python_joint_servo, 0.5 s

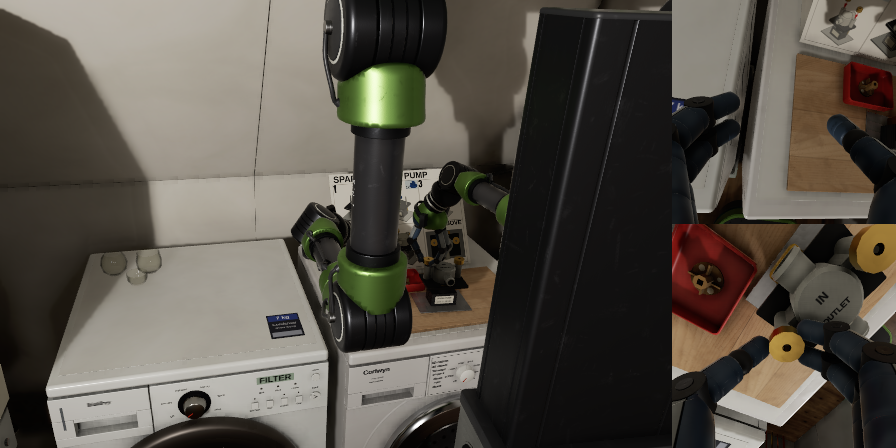R joints -12 23 67 23 -61 141, 633 -67 135, -5 -3 -100, -70 -72 6, 20, tips 0 -19 145, 12 18 146, -12 17 146. L joints 6 -9 102 57 -61 65, 563 174 184, 67 -6 -74, 13 -97 19, 67, tips 0 43 145, 12 -41 146, -12 -42 147. Torso joints 837. Base. Camera -576 375 772, 91 -15 -40, -15 -99 3
right.servo_j([-0.213, 0.406, 1.171, 0.396, -1.062, 2.456])
right.gripper.move(0.020)
right.move_thumb(0.000, -0.019, 0.145)
right.move_index(0.012, 0.018, 0.146)
right.move_middle(-0.012, 0.017, 0.146)
left.servo_j([0.109, -0.150, 1.785, 0.993, -1.062, 1.139])
left.gripper.move(0.067)
left.move_thumb(0.000, 0.043, 0.145)
left.move_index(0.012, -0.041, 0.146)
left.move_middle(-0.012, -0.042, 0.147)
torso.move(0.837)
base.move(0.000, 0.000, 0.000)

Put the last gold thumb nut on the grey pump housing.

right.servo_j([-0.171, 0.568, 0.911, 0.640, -1.563, 1.416])
right.gripper.move(0.035)
right.move_thumb(0.000, -0.027, 0.145)
right.move_index(0.012, 0.026, 0.146)
right.move_middle(-0.012, 0.026, 0.146)
left.gripper.move(0.068)
left.move_index(0.012, -0.042, 0.147)
left.move_middle(-0.012, -0.043, 0.147)
